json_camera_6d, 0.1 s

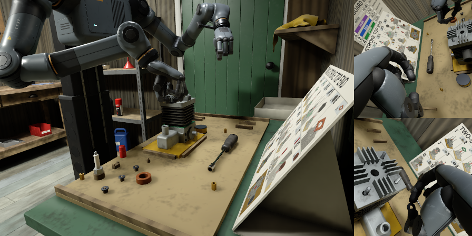R -14 -45 662, 5 96 26, 100 -5 0, 3, tips 17 31 108, 25 57 109, 6 45 64, -13 42 57. L 174 -228 861, 5 96 26, -2 -26 97, 10, tips 18 -28 107, 26 -65 109, 6 -44 75, -13 -40 67. Base. Camera 301, -5 -96 -26
{"right": {"position": [-0.014, -0.045, 0.662], "rotation": [-0.010, -0.261, 0.965, 0.999, -0.049, -0.003], "gripper": 0.003, "thumb": [0.017, 0.031, 0.108], "index": [0.025, 0.057, 0.109], "middle": [0.006, 0.045, 0.064], "ring": [-0.013, 0.042, 0.057]}, "left": {"position": [0.174, -0.228, 0.861], "rotation": [-0.999, 0.051, -0.003, -0.016, -0.261, 0.965], "gripper": 0.010, "thumb": [0.018, -0.028, 0.107], "index": [0.026, -0.065, 0.109], "middle": [0.006, -0.044, 0.075], "ring": [-0.013, -0.040, 0.067]}, "base": [0.000, 0.000, 0.000]}

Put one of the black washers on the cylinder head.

{"right": {"position": [0.016, -0.084, 0.694], "rotation": [-0.012, -0.263, 0.965, 0.999, -0.049, -0.001], "gripper": 0.000, "thumb": [0.018, 0.037, 0.105], "index": [0.025, 0.051, 0.106], "middle": [0.006, 0.044, 0.064], "ring": [-0.013, 0.041, 0.057]}, "left": {"position": [0.175, -0.228, 0.861], "rotation": [-0.999, 0.051, -0.003, -0.016, -0.261, 0.965], "gripper": 0.010, "thumb": [0.018, -0.028, 0.107], "index": [0.026, -0.065, 0.109], "middle": [0.006, -0.044, 0.075], "ring": [-0.013, -0.040, 0.066]}, "base": [0.000, 0.000, 0.000]}
